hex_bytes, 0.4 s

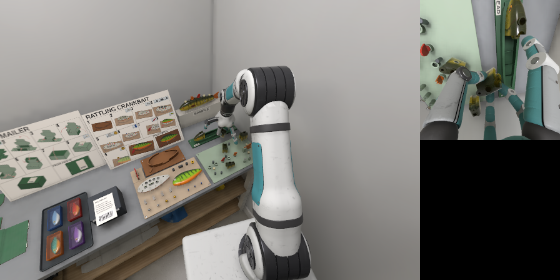R 69 724 693, -6 99 14, 50 -9 86, 29, tips 0 -23 146, 89 -29 145, 13 19 146, -13 18 146, -100 -32 140. Base. Camera 814, 0 76 65, 100 0 0

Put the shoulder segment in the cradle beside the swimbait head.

8AF7EA80A85688FF56E8D800800800800800800800800800800800800800800800800800800
